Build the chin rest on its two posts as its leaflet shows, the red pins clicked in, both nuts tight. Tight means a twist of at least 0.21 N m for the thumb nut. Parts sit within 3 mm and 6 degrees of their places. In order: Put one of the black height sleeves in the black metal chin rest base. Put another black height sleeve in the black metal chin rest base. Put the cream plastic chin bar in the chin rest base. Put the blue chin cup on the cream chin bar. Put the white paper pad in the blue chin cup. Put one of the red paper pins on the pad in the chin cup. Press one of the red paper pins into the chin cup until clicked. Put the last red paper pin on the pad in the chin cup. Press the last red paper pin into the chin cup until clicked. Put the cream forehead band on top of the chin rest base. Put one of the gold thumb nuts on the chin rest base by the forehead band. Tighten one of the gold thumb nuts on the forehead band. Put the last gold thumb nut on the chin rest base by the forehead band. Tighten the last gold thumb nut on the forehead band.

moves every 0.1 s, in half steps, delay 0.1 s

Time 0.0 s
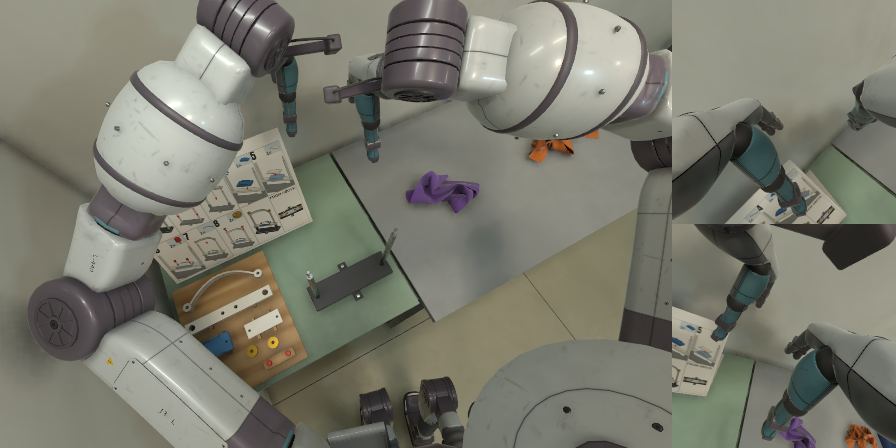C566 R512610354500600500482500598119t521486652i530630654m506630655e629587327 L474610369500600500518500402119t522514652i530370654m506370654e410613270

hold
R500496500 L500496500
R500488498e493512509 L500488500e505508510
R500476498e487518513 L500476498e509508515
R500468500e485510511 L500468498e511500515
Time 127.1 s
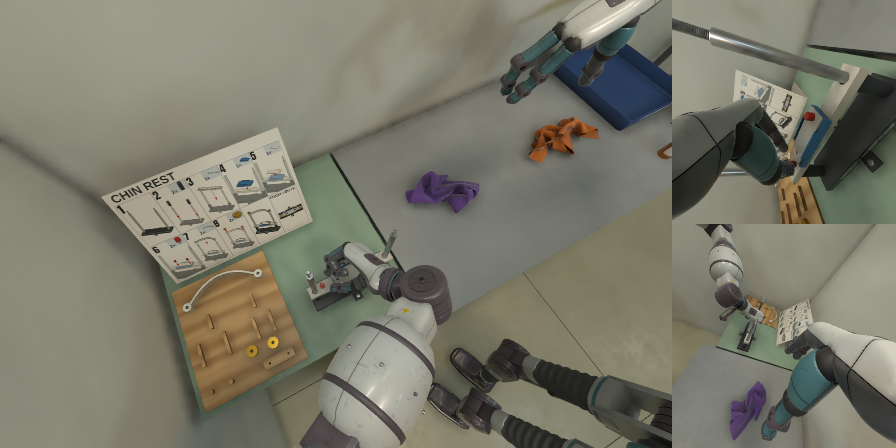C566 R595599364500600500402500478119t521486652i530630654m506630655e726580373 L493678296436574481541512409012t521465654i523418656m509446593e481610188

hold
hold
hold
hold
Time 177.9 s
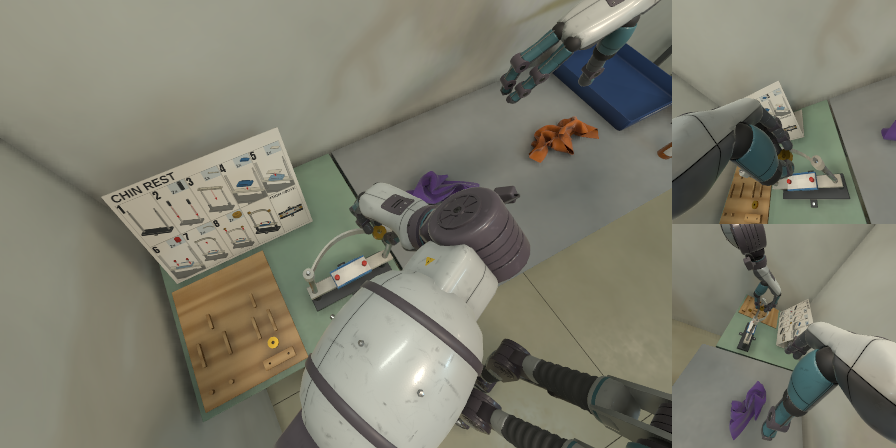C566 R595599364500600500402500478119t521486652i530630654m506630655e726580373 L523633310496600502573504432017t522462653i534426654m509423655e477591197

L540518521
L525512512t501486496i499506498
L512508505t501488497i499505499m500508497
Lt501489497m500507497
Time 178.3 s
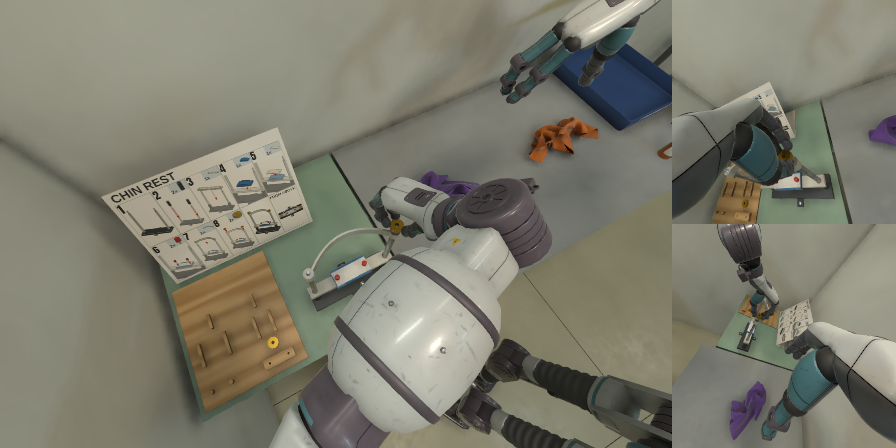C566 R595599364500600500402500478119t521486652i530630654m506630655e726580373 L529636313496600502574504433017t522462653i534426654m509423655e478593204

hold
hold
hold
L502502500500500502500
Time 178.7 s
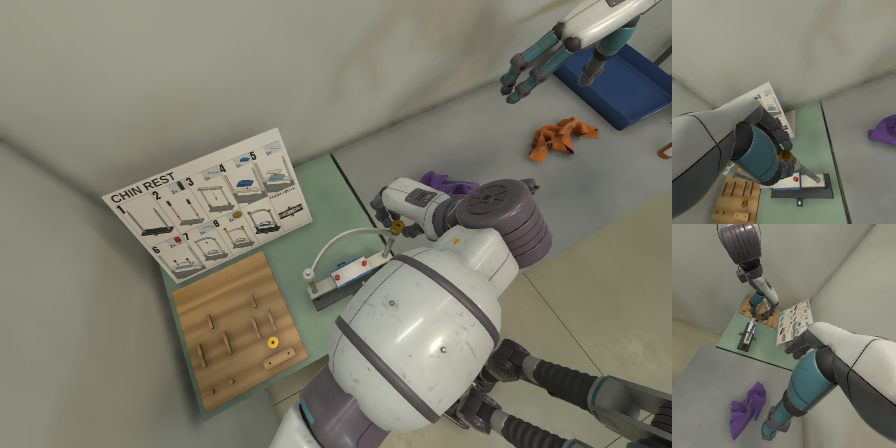C566 R595599364500600500402500478119t521486652i530630654m506630655e726580373 L529636313496600502574504432018t522463653i534426655m509423655e478593204

L502506500498500504500
L502508500
L500506502
L500506502
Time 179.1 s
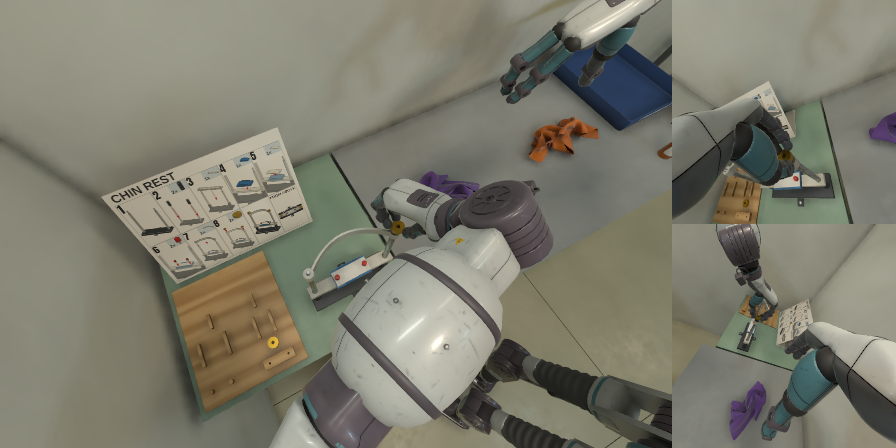C566 R595599364500600500402500478119t521486652i530630654m506630655e726580373 L529638313494600501574505432018t522463653i534426655m509423655e479594205

L500506500
L500506500
L500506500
L500506500
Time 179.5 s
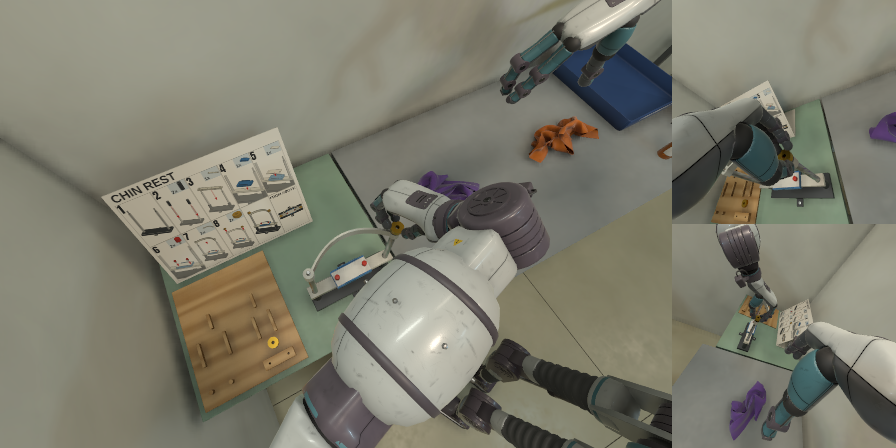C566 R595599364500600500402500478119t521486652i530630654m506630655e726580373 L529639313494600501574505432018t522463653i534426655m509423655e479595205

L500506500
L502504500t501486496i499506498m499508497
Lt501484496
Lt501483495i499507497m499510496
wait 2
L502502498500542500500e493488446
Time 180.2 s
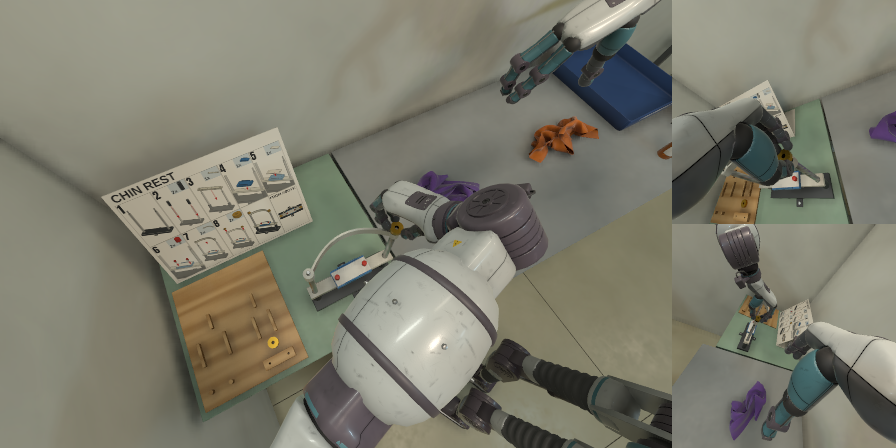C566 R595599364500600500402500478119t521486652i530630654m506630655e726580373 L529640313494600501574505432017t522462653i534426654m509423655e479595205

L502502498500586500500
L500502496502596500500e493480392
L498502496502588498500
L498502498502566496500t501492498i499504499m500505498
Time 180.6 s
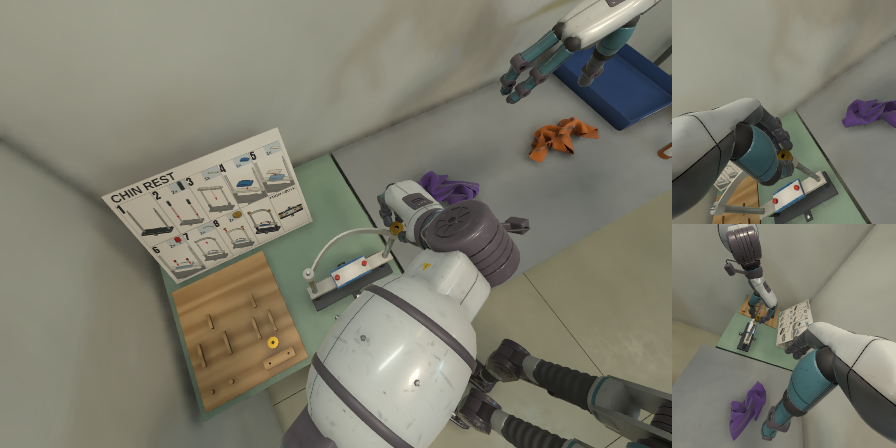C566 R595599364500600500402500478119t521486652i530630654m506630655e726580373 L529640313494600503526504404017t522462653i534426654m509423655e477591187

L498502500502532496500t499500500i500501500m500501500
Lt499501500i500500499m500499500
L500502500i500499500
Lt499500500m500499500
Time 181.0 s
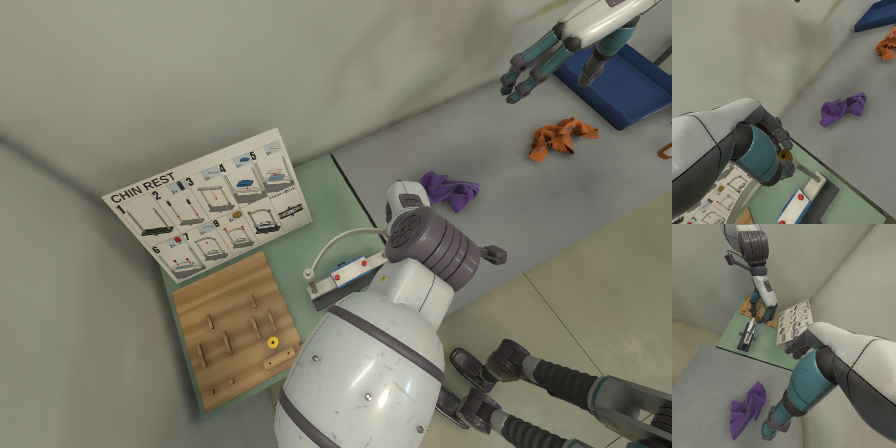C566 R595599364500600500402500478119t521486652i530630654m506630655e726580373 L529640313496600504505504400020t522464653i534425654m509422655e477590183

Lt500501500i500499500m500499500
Lt500505500i500495500m500495500
Lt500509499i500488500m500490499
Lt500509500
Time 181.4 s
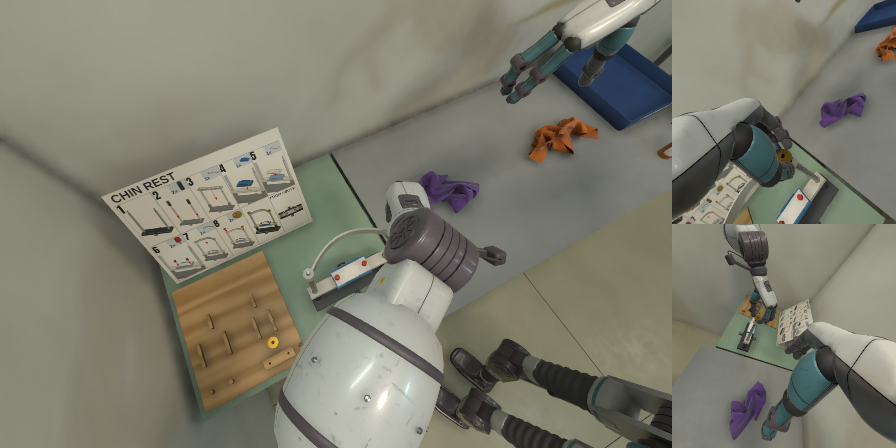C566 R595599364500600500402500478119t521486652i530630654m506630655e726580373 L529640313497600504505504400030t521468653i534419654m509417655e477590183

Lt500504500
hold
hold
L500500500502500500500
L498500500504502500500
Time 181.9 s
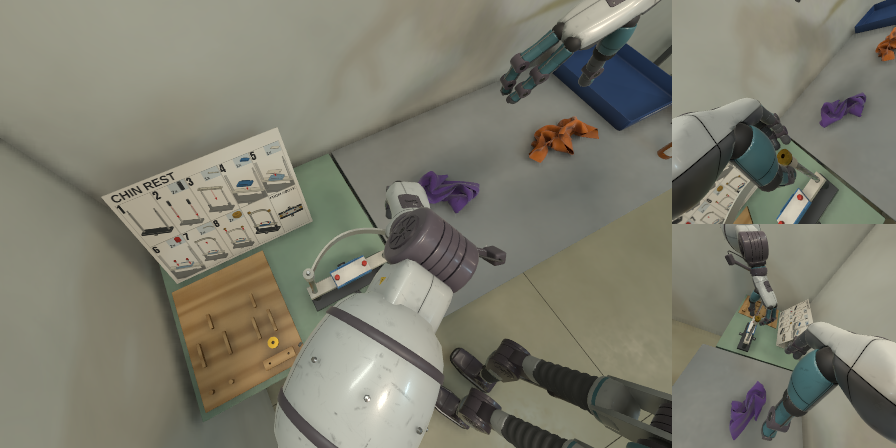C566 R595599364500600500402500478119t521486652i530630654m506630655e726580373 L529640313497600505505505400040t521472653i534412654m509411654e477590183

L498500500504502498500
L498500500504500498500
L500500502504500498500
hold
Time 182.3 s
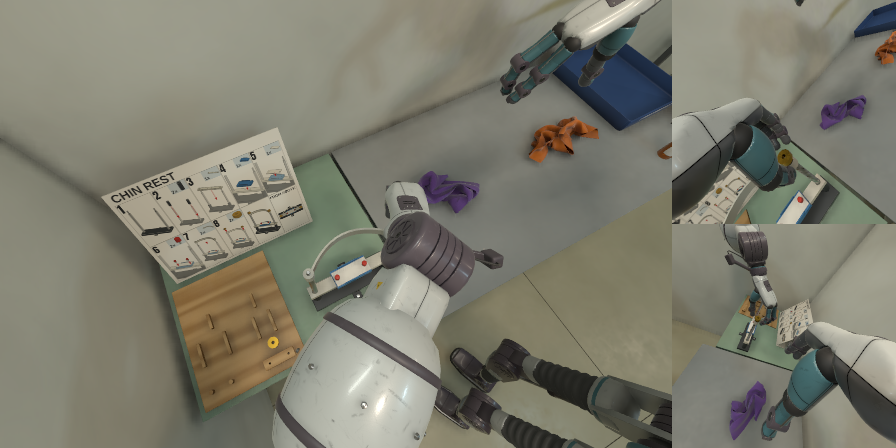C566 R595599364500600500402500478119t521486652i530630654m506630655e726580373 L529640313498600508504508400040t521472653i534412654m509411654e478591181

hold
hold
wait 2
L497496512
L494494523500498500500
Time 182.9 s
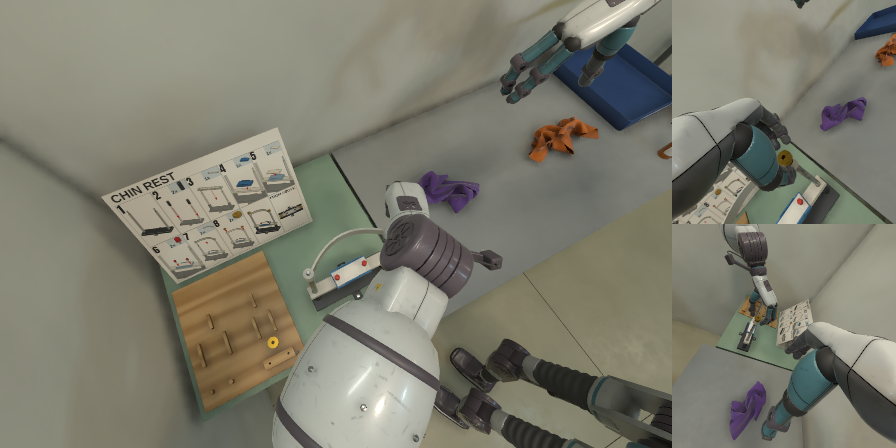C566 R595599364500600500402500478119t521486652i530630654m506630655e726580373 L529640314499600508504508400040t521472653i534412654m509411654e478591182

L484496523
L476498520i500500501m500500501e499492506
L476500526t499493500e499492512
L487500533t499491499
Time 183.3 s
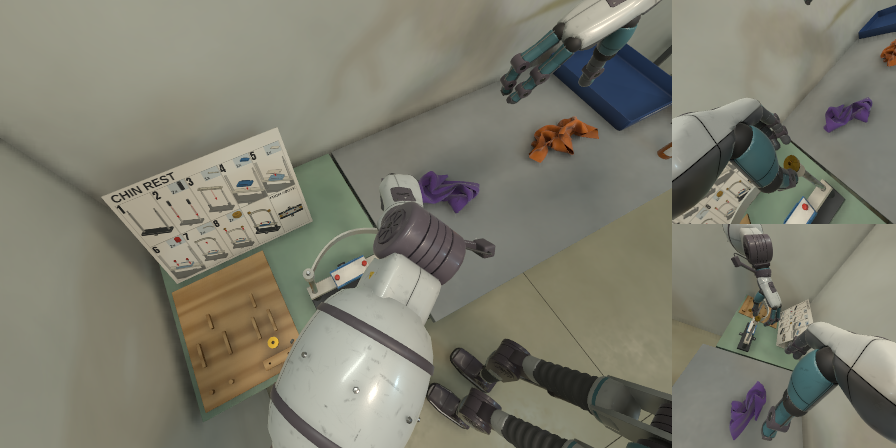C566 R595599364500600500402500478119t521486652i530630654m506630655e726580373 L525639318498600508505508400047t521479654i534412655m509411654e477590184

L503502536t501489499
L519502532t503488499
L532500521t506490500
L539500507502500500500t507494500
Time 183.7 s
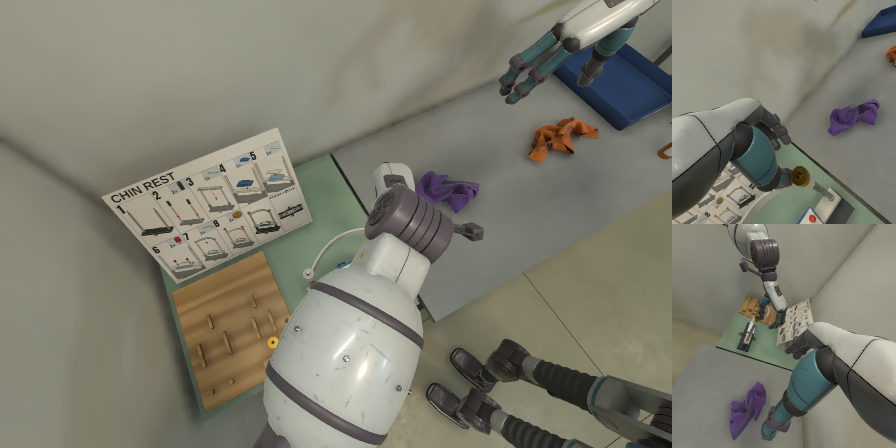C566 R594599364500600500402500478119t521486652i530630654m506630655e726580373 L525639325498600508505508400037t517469653i534412655m509411655e477591191

L535500489t507500500
L524500476t502504500
L511500467t499507501
L497502466t498507501
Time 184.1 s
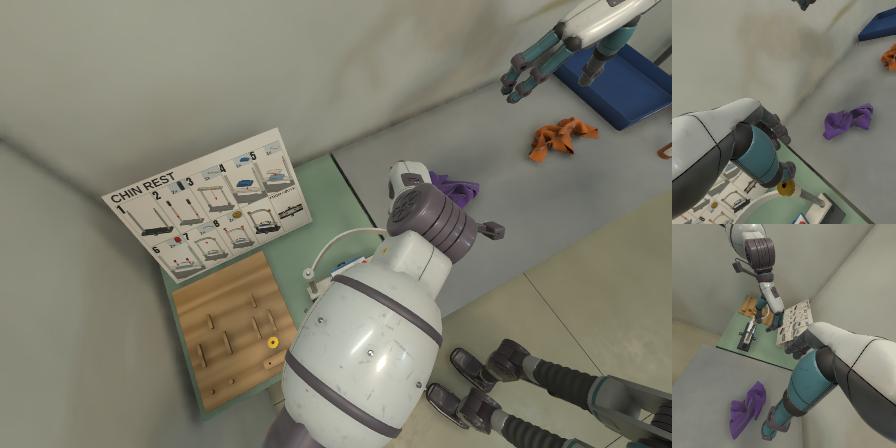C566 R595599364500600500402500478119t521486652i530630654m506630655e726580373 L532639322498600509505509400033t525465652i534412655m509411655e478592190

L481502472t495509501e499490466
L470502481t494510501
L461500495t491509501
L461502509t490504500
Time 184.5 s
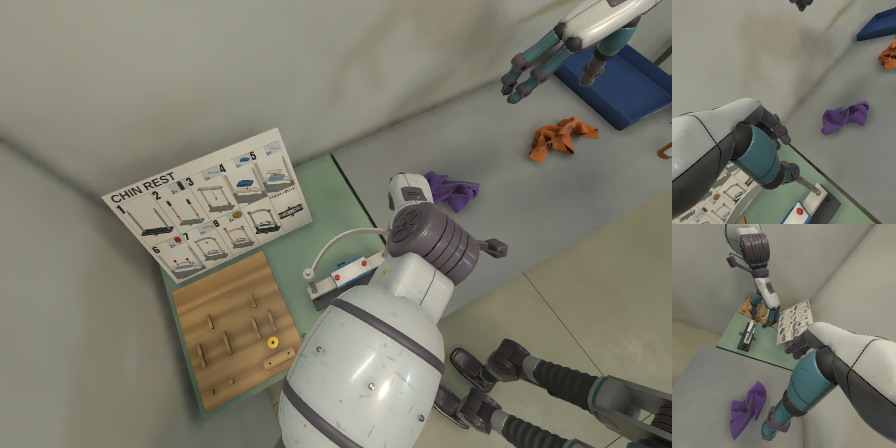C566 R595599364500600500402500478119t521486652i530630654m506630655e726580373 L529639317498600509505509401044t527476654i534412655m509411655e477591184

L470502525t491498499
L485502535t495494499
L503500536t498494499
L519500528t502493500
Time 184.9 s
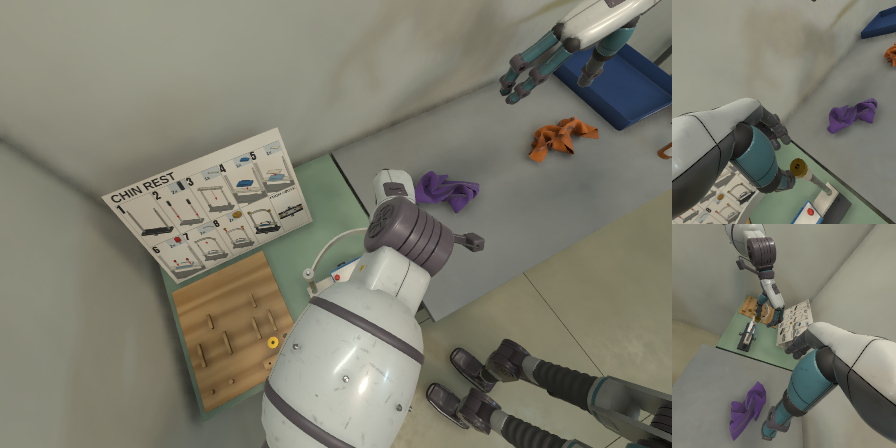C566 R594599364500600500402500478119t521486652i530630654m506630655e726580373 L524639322499600508505508400046t515478653i534412655m509411655e477591188

L530500517t504494500
L535500505t507495500e500498522
L535500489t509499501
L528502475t510503501
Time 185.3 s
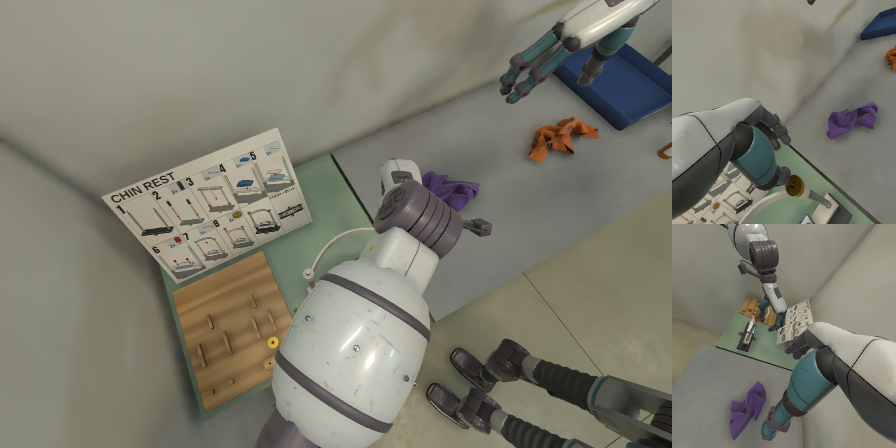C566 R594599364500600500402500478119t521486652i530630654m506630655e726580373 L529639325499600509504509400034t515466652i534412655m509411655e477591192

L515504467t508507502
L499502462t505510502
L481502468t500511502
L470502479t497511501
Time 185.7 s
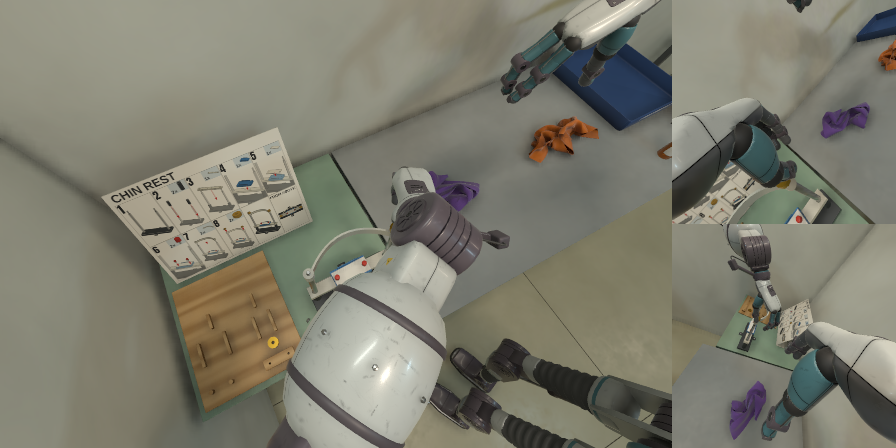C566 R595599364500600500402500478119t521486652i530630654m506630655e726580373 L532639319498600509505509401036t528468653i534412655m509411655e477592186

L465502495t494508500
L463502509t492504500
L472502525t491499499
L485502533t492494499
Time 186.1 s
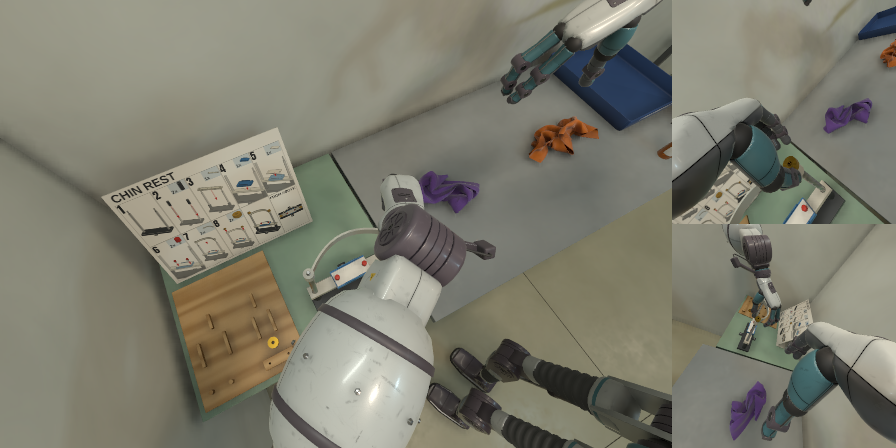C566 R595599364500600500402500478119t521486652i530630654m506630655e726580373 L525639318499600508505508400050t524482654i534412655m509411655e477591184

L501500536t496490499e499496534
L517500533t500488499e499496536
L530500519t504488499
L539502505t507490500
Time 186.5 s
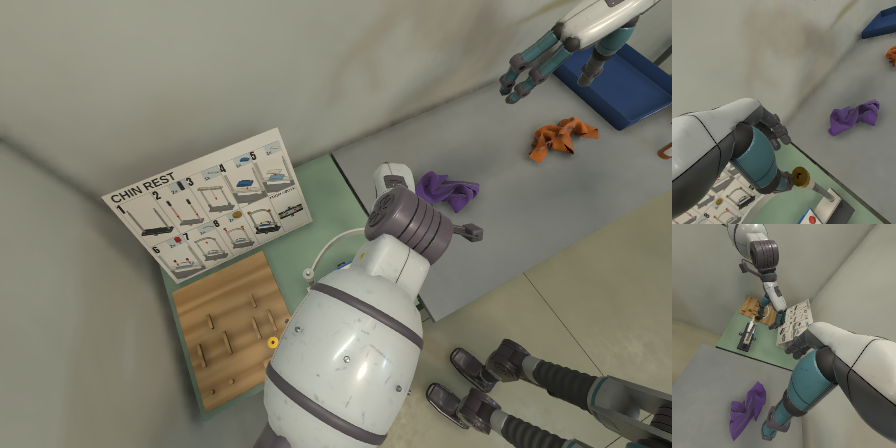C566 R594599364500600500402500478119t521486652i530630654m506630655e726580373 L525639325499600508505508400043t513475652i534412655m509411655e477591191

L537500489t510496501
L528502475t509502501
L513502467t507505501
L497504464t504508502
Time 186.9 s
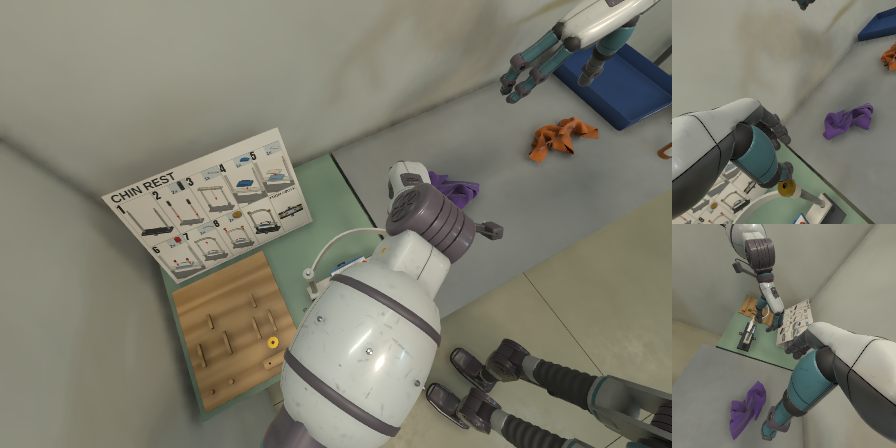C566 R595599365500600500402500478119t521486652i530630654m506630655e726580373 L532639322498600509505509400031t523463652i534412655m509411655e477592190

L483502469t501510502
L470502479t497511502
L463502495t493510501
L461504509t491507501e499490492
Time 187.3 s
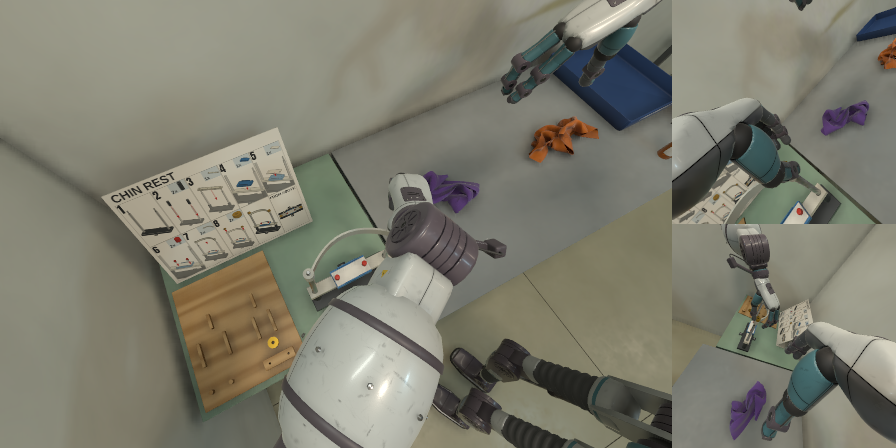C566 R595599364500600500402500478119t521486652i530630654m506630655e726580373 L529639317499600509505509401041t531473654i534412655m509411655e478592184

L468504525t490500500
L483502534t490494499
L501502536t494490499
L519500532t499488498
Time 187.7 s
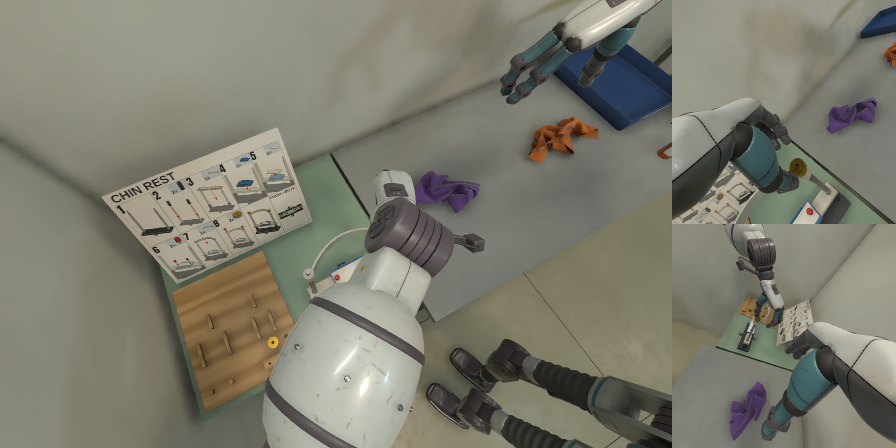C566 R594599364500600500402500478119t521486652i530630654m506630655e726580373 L524640321499600508505508400050t517482654i534412655m509411655e477591188

L530500519t503488499
L539500509t507490499
L541500506t509496500
L536502503t509501501
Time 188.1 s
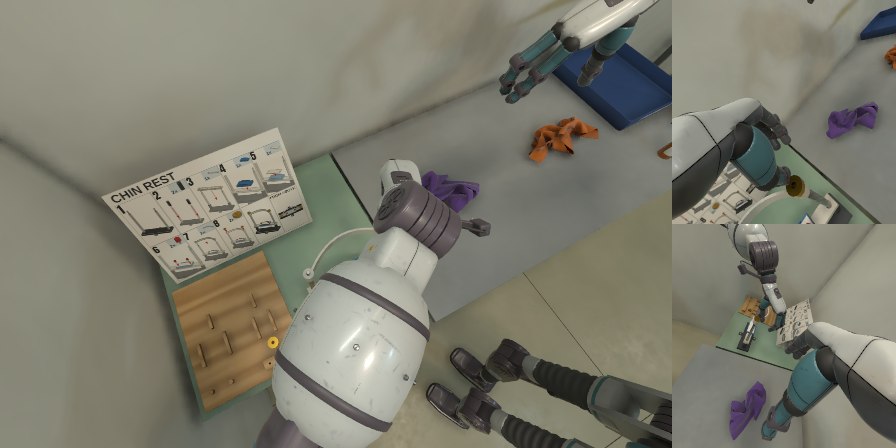C566 R594599364500600500402500478119t521486652i530630654m506630655e726580373 L530640326499600508504508400035t516467652i534412655m509411655e477592194

L529502485t504503501
L519500464t501504501e500496476
L502500452t499504501e498492456
L488498451e499492448
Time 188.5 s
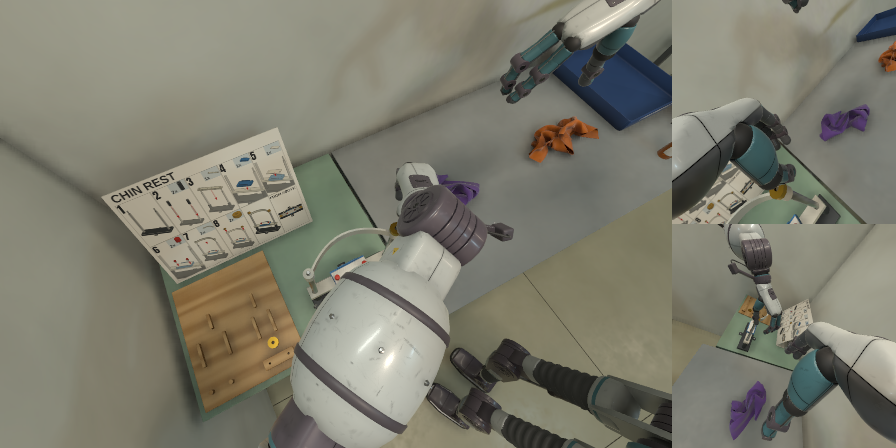C566 R595599365500600500402500478119t521486652i530630654m506630655e726580373 L535640321498600509505509401038t522470653i534412655m509411655e477592190

L472502460e501494448
L462500475
L475502488
hold
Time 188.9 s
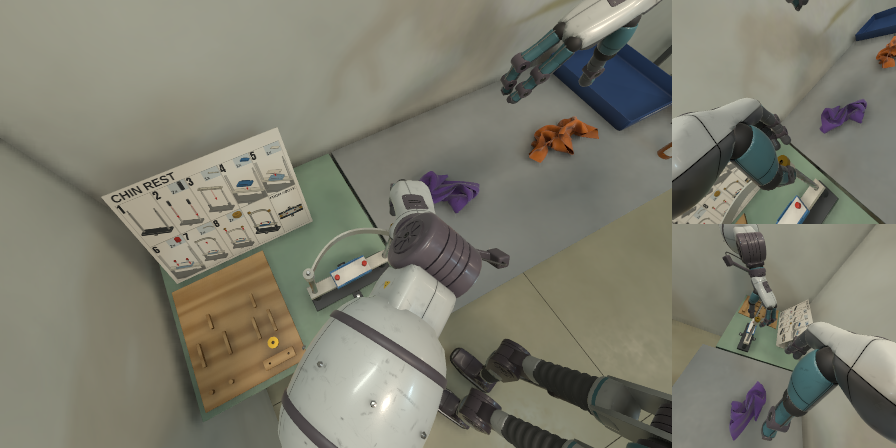C566 R595599364500600500402500478119t521486652i530630654m506630655e726580373 L529640313498600509505509401040t521472653i534412655m509411655e478591180

hold
hold
hold
L498500498
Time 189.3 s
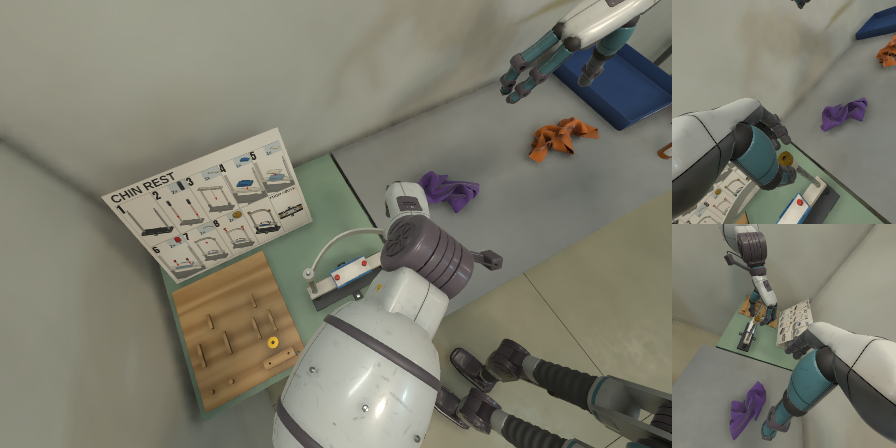C566 R595599364500600500402500478119t521486652i530630654m506630655e726580373 L529640314499600509505509400040t521472653i534412655m509411655e478591181

hold
hold
hold
L499500514
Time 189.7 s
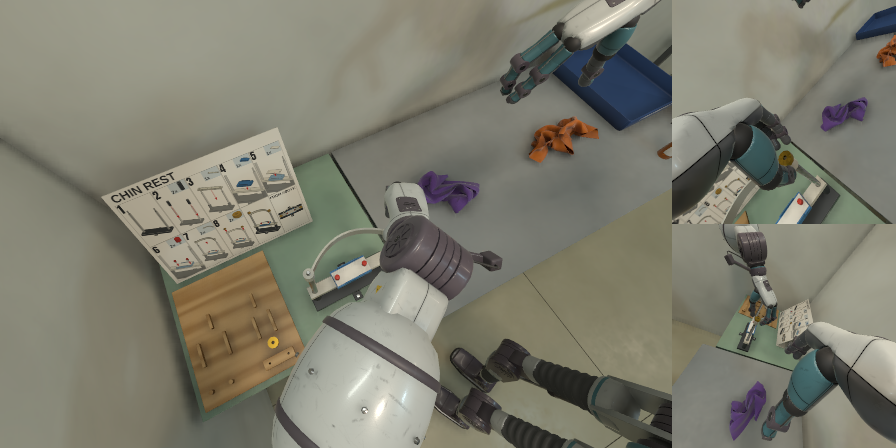C566 R595599364500600500402500478119t521486652i530630654m506630655e726580373 L529640313499600509505509400040t521472653i534412655m509411655e478591180

L496500524
L484502523
L474502520
L476502526t499493499
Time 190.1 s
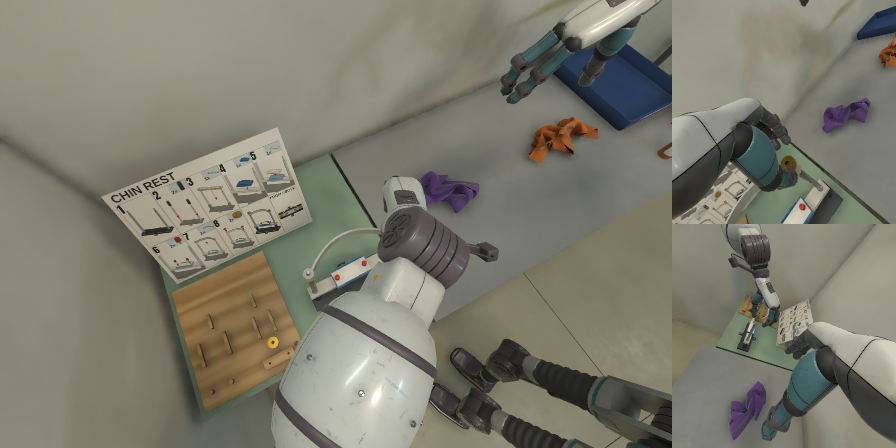C566 R595599364500600500402500478119t521486652i530630654m506630655e726580373 L527640317499600508505508400047t522479654i534412655m509411655e478591183

L487502533t499491499
L503500538t501489499
L519500534t504488499
L532500521t506490499e501498532
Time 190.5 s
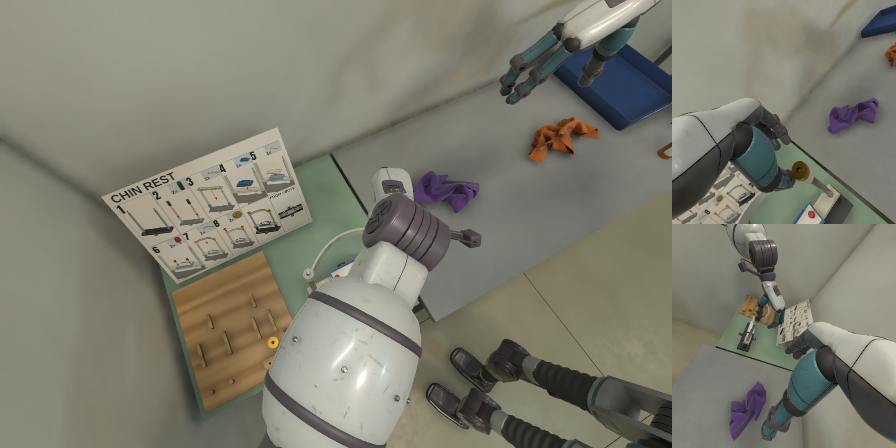C566 R594599364500600500402500478119t521486652i530630654m506630655e726580373 L524640323499600508505508400042t516474653i534412655m509411655e477592190

L539500505t507494499
L535500487t507500500
L524502476t502504501
L509500469t499506501
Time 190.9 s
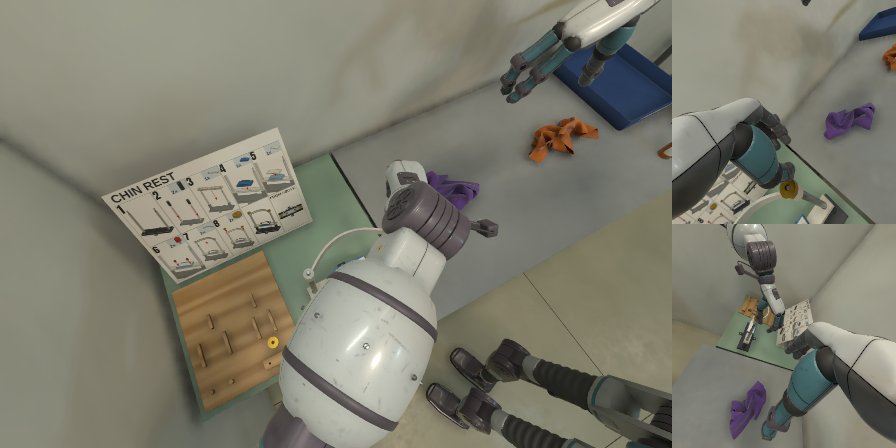C566 R595599364500600500402500478119t521486652i530630654m506630655e726580373 L531640324498600508505508400033t524465652i534412655m509411655e478592191

L495500468t497506501
L481502472t495509501
L470502477t494510501
L466502477t491510501
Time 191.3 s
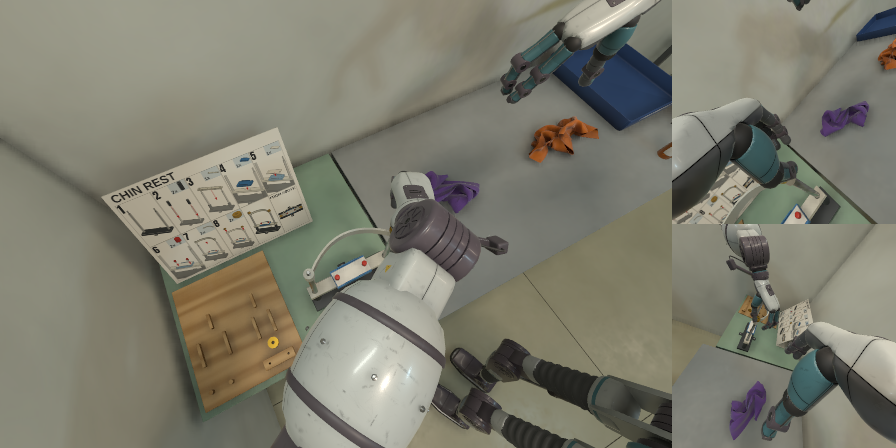C566 R595599365500600500402500478119t521486652i530630654m506630655e726580373 L531640318499600509505509401037t529469653i534412655m509411655e478592184

L468500477t489505500
L491498485t492501500
L516498495t500497500e498492502
L518498500t503496500
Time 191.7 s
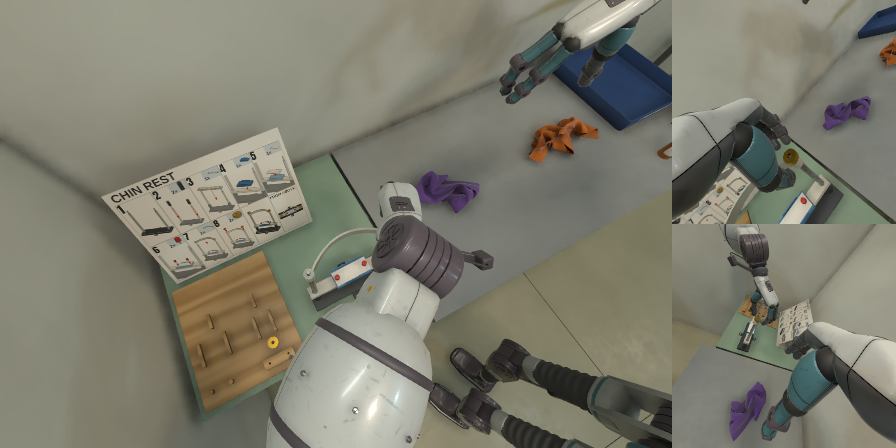C566 R594599364500600500402500478119t521486652i530630654m506630655e726580373 L527640313499600509505509401045t517477654i534412655m509411655e478591180

hold
hold
Lt501499500
hold
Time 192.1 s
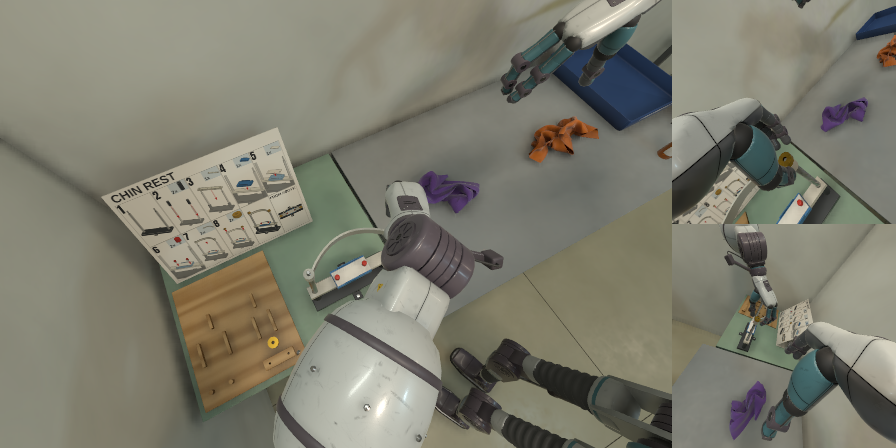C566 R595599364500600500402500478119t521486652i530630654m506630655e726580373 L529640314498600509505509400041t521473654i534412655m509411655e478591181

hold
L502500500
hold
L500500500498496500500t500497500i500503500m500502500
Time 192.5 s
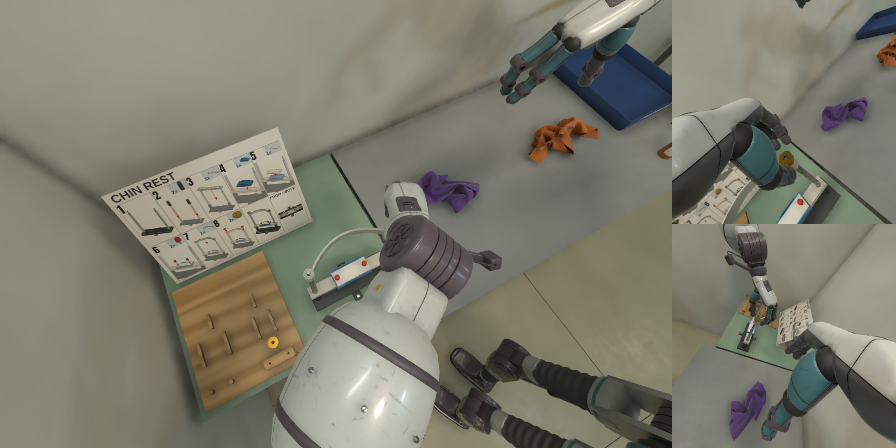C566 R595599364500600500402500478119t521486652i530630654m506630655e726580373 L529640314499600509505509400041t521473654i534412655m509411655e478591180

L498502500492474499500t501497499m500502499
L498504502486450497500t501491499i499505499m500504499
L500506504484440495500t500499500i500501500m500501500
L500506502484442495500t500495499i499503499m500503499e502496572
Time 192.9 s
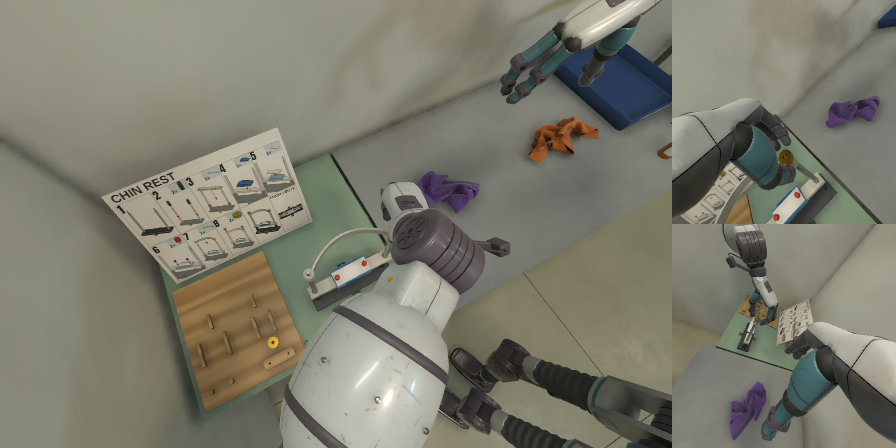C566 R594599364500600500402500478119t521486652i530630654m506630655e726580373 L528641313500600502529502404032t522467653i534416655m509414654e477592189

L500502502488462499500t500503500i500499500m501500500
L500498500t500502500i500499500
Lm500499501
hold
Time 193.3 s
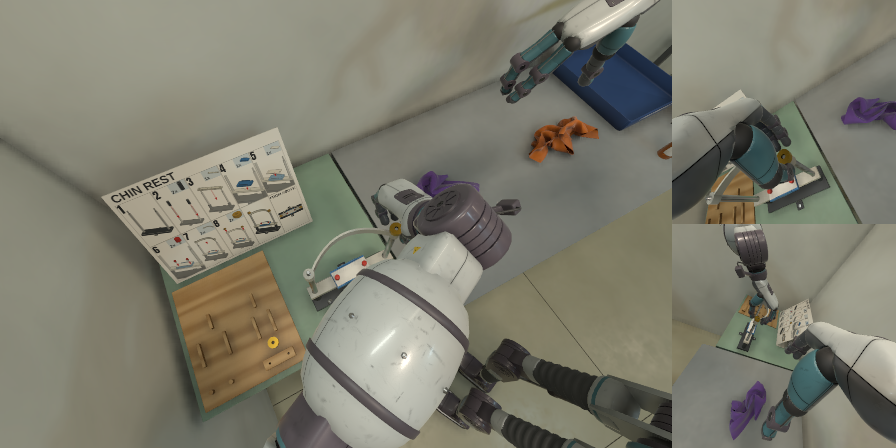C566 R595599365500600500402500478119t521486652i530630654m506630655e726580373 L529641313502600495550495413033t522468653i533416654m509415654e477591196

hold
hold
hold
hold
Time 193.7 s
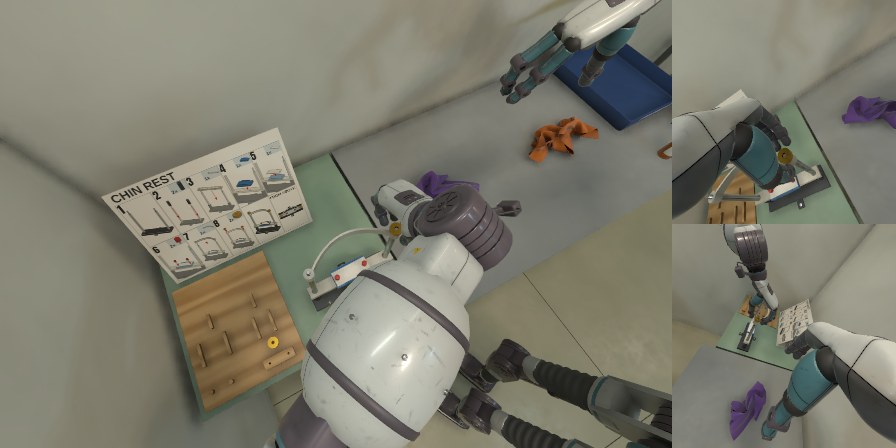C566 R595599364500600500402500478119t521486652i530630654m506630655e726580373 L528641313501600495550495413034t522469653i534415655m509414655e477591196

L500502500t500497500i500503500m500504500
Lt500496500i500505500m500505500
Lm500505500
Lt500496500i500505500m500505500
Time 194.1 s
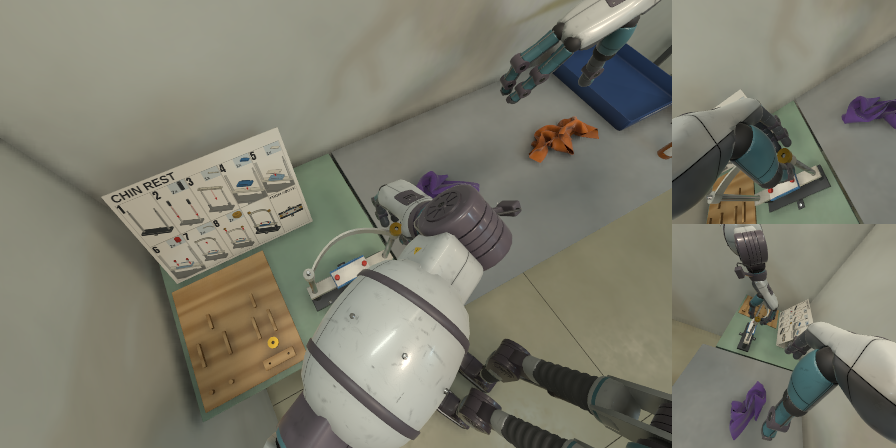C566 R595599364500600500402500478119t521486652i530630654m506630655e726580373 L528641313501600495550495413026t522466653i534419655m509419655e478591196

Li500505500m500505500
Lt500497500i500505500m500505500
Lt500502500i500505500m500501500
Li500505500
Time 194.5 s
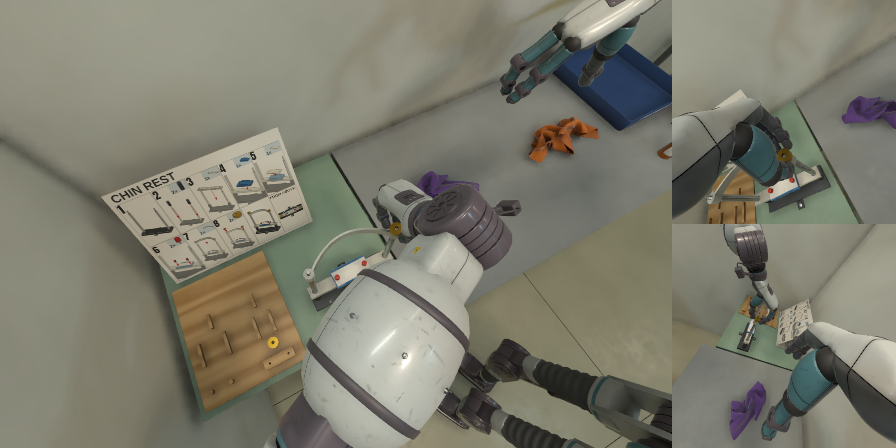C566 R595599364500600500402500478119t521486652i530630654m506630655e726580373 L528641313501600495550495413021t522464653i534424655m509422655e478591196

Lt500490497i499505498m500506497
Lt502479494i498509496m500511495
Lt503470490i497513494m499515493
L500500500t502478493i498510496m499512495
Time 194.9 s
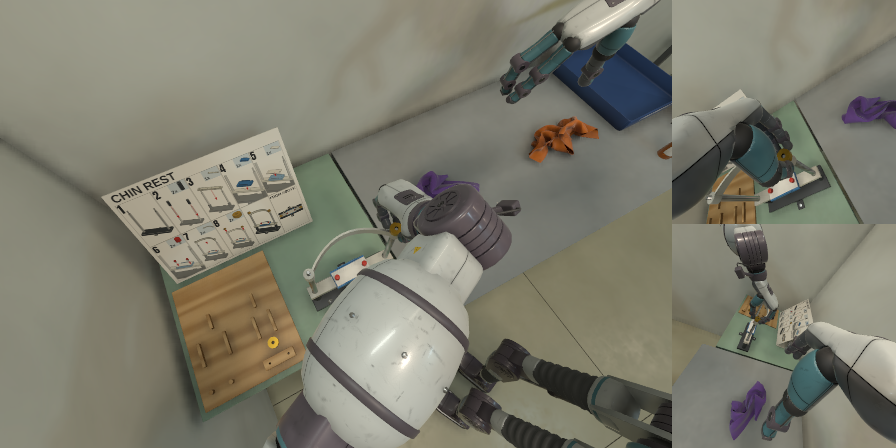C566 R595599364500600500402500478119t521486652i530630654m506630655e726580373 L528641313501600495550495413017t522462652i533426654m509423654e478591196

Lt501482495i499509497m499510496
Lt502480494m499511496
L500500500500506500500t502481494m500510496
L500500500500536500500
L500500500498570498500m500510496e496484454
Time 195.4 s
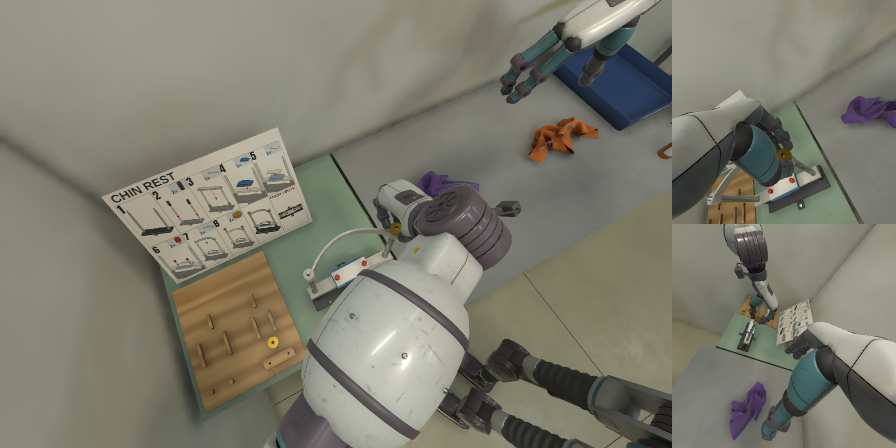C566 R595599364500600500402500478119t521486652i530630654m506630655e726580373 L529641313501600495545495411016t521462652i534427654m509424654e477591193

L500500500500582498500t502480494i498509497m499511496e496470458
L500500500502580498500t502477492i497510496m499512495
L500500500500578498500t502474491i497512496m499513494
L498500500500576498500t502473490i498513495m499514494
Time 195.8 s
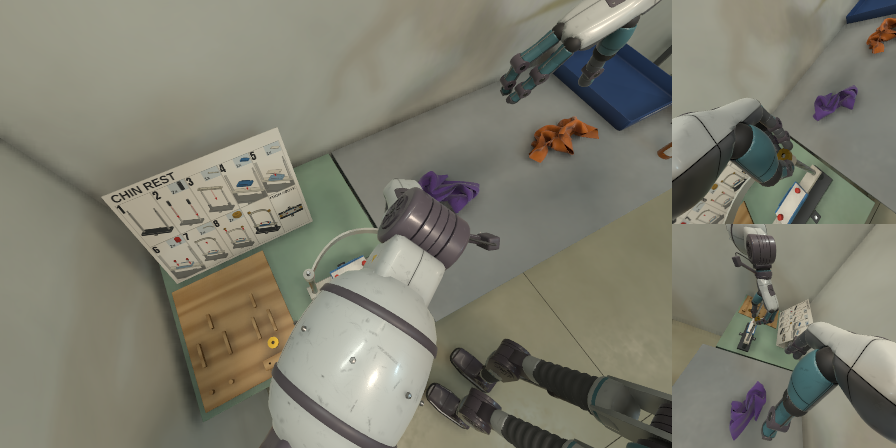C566 R595599364500600500402500478119t521486652i530630654m506630655e726580373 L529641313497600494488494401016t522462652i533426654m508424654e477587187

L498500502500574498500
L498500502500574498500e500506526
L498500502498576498500e504520540
L498500502498558498500
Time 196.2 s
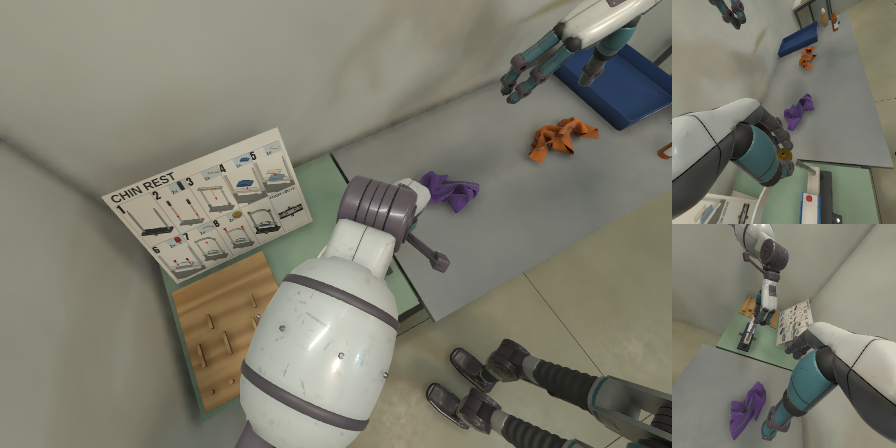C566 R595599364500600500402500478119t521486652i530630654m506630655e726580373 L528641313495600496437494423015t522461652i535426654m508425654e477589192

L498500504498528498500
hold
L500500502500500500500
hold
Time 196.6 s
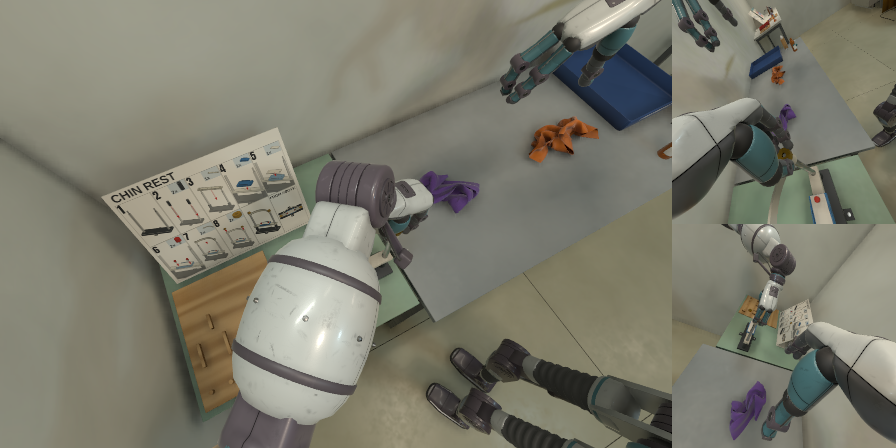C566 R595599364500600500402500478119t521486652i530630654m506630655e726580373 L528641313495600496423494437015t523461652i535426654m508426654e477591194

hold
L500500502498492500500t500481494i497510497m500508497
L500500502498486500500t500494499i499503499m500502499
L500500502500490500500t500501500i500499500m500499500
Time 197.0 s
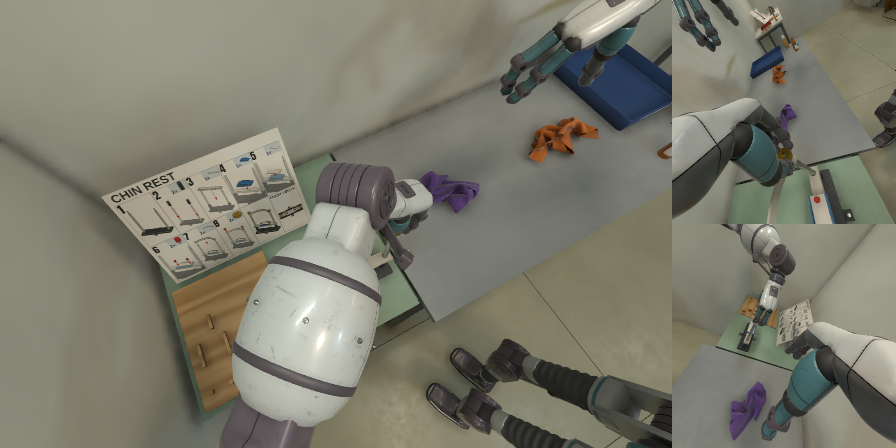C566 R595599364500600500402500478119t521486652i530630654m506630655e726580373 L528641313495600496426494433015t523461652i534426654m508426654e477590193

L500500502500490500500
L498500502500466502500i500499500
L498500502500440502500t501500500i500499500m500499500
L502500500500426500500t500502500i500497500m500497500
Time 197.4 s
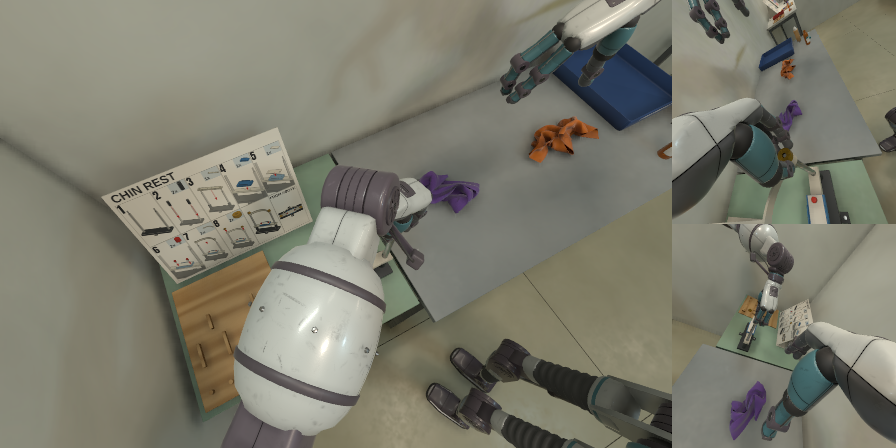C566 R594599364500600500402500478119t521486652i530630654m506630655e726580373 L528642313496600495440493420019t523464653i535424654m508424654e477589190

L502500500502424500500t500507500i500491500m500492500e502516478
L502500500502422502500t499507500i499490500m501492500e507562491
L500502500502418502500i499494500e513586509
L500502500500414502500t499501500i499499500
